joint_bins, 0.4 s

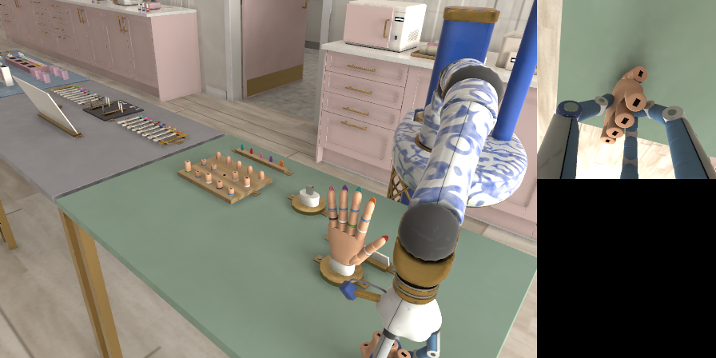R joints 0 73 -12 43 14 65 -159, 698 -49 64, 0 1 -100, -86 51 0, 21, tips 0 -27 146, 7 12 141, -6 12 140. Torso joints 592. Base. Camera 1162 -100 622, -82 -31 -49, -36 93 2

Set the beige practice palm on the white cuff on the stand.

128 126 128 129 128 129 128 10 128 129 127 130 126 129 126 126 128 128 128 128 128
